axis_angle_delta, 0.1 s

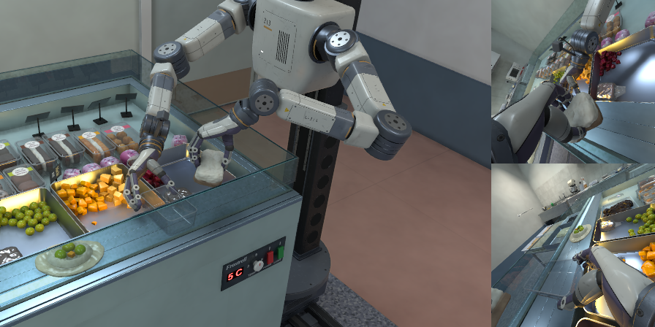R 684 229 108, -2 88 -47, 100 2 0, 88, tips 15 -3 125, 20 100 126, 4 98 125, -12 96 122, -28 95 107. L 559 277 194, 19 10 -98, -63 77 -4, 47, tips 15 -13 125, 21 -77 126, 4 -74 125, -13 -70 122, -28 -71 109. Camera 1273 1241 938, -56 -65 -52, -79 61 9

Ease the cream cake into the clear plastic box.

right position: 0.0 0.1 0.0; rotation: -0.38 -0.04 -0.93 0.1; gripper: 8.4; thumb: 0.0 0.3 0.0; index: 0.0 -0.2 0.1; middle: 0.0 0.0 0.0; ring: 0.0 0.0 0.0; little: 0.0 0.1 0.0
left position: 2.0 0.1 0.1; rotation: -0.26 0.11 0.96 8.9; gripper: 3.2; thumb: -0.1 -0.4 0.0; index: 0.0 0.2 0.0; middle: 0.0 0.1 0.0; ring: 0.0 0.1 0.0; little: 0.0 0.0 0.0
